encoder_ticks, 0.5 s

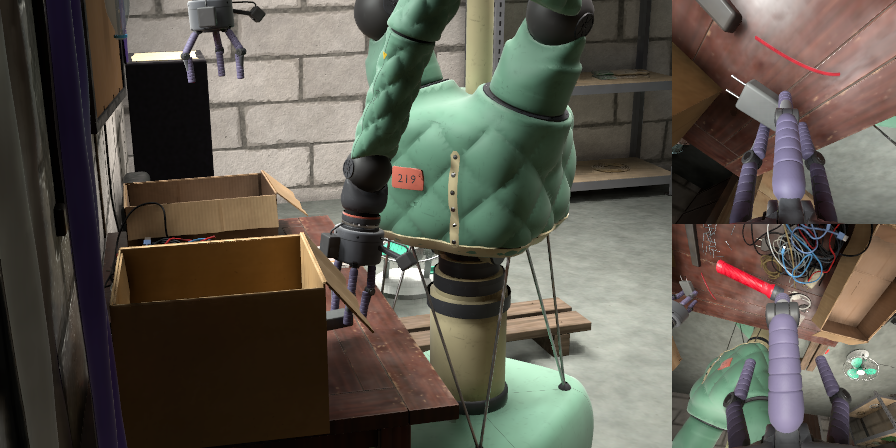R joints 32 -8 6 127 -19 47 -24, 298 -392 402, 0 7 -100, 6 -100 -7, 93. L joints -14 51 39 88 -105 19 57, 440 -12 50, 17 -7 -98, -86 -50 -11, 42. Torso joints 102. Camera 1621 764 639, -79 -54 -29, -55 83 -2
2414,1960,2122,3489,1835,2584,1780,93,1890,2633,2495,3052,850,2260,2697,42,102

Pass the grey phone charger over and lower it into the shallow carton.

2457,2122,2159,3407,2060,2567,1432,60,1643,2575,2446,3164,1000,2312,2630,30,102
